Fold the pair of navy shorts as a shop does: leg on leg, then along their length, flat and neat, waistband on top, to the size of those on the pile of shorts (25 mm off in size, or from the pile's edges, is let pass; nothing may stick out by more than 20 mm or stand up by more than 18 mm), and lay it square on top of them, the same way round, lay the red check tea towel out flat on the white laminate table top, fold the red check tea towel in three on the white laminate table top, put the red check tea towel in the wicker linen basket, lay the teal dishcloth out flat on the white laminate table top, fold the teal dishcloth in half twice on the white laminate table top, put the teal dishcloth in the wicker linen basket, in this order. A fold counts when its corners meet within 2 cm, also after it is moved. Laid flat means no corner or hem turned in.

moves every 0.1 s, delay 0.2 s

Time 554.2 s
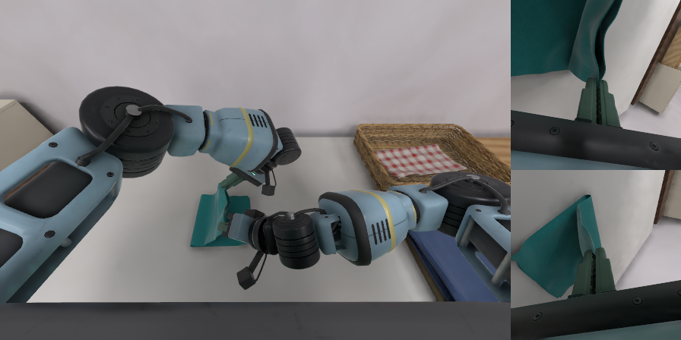C550 R480612295430562535433426496003e593571289 L477613327426567492433426496003e457540299 E500550

R513516501501500496500 L514516501501500497500
R509512501 L510512501501500497500
R504506501500500499500 L505506501
R501502500
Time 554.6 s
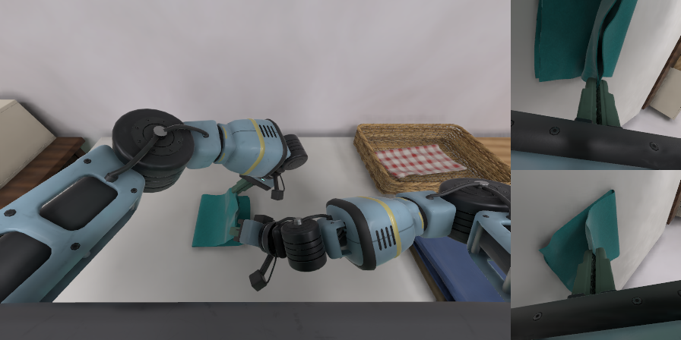C550 R486620295433566535429430495003e597573286 L484621327430571492429430495003e463546297 E500550

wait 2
L500500500
hold
Le497505501
Le495509501
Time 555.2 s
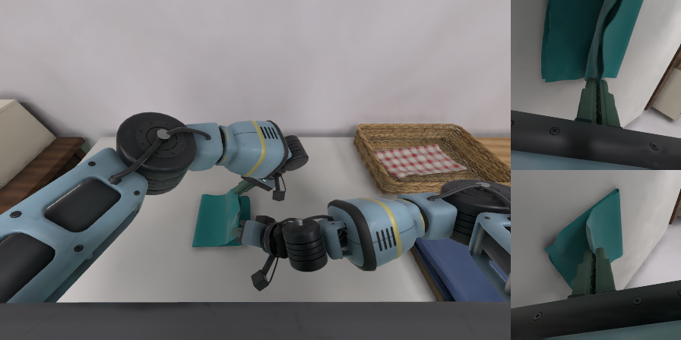C550 R486621295434566535428430496003e598573286 L485621327431572492428431495003e464547297 E500550

R501501500 L501502500
R502503500 L502503500500500499500
R504506500500500499500 L504506499
R505508501 L506508500500500498500
